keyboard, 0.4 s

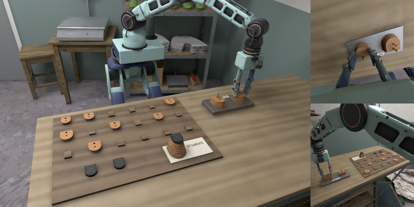R 402 518 882, 0 100 0, -95 0 -32, 45. Base. Camera 1407, 1 56 83, 100 -2 0

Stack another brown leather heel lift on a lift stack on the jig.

> s1 z15
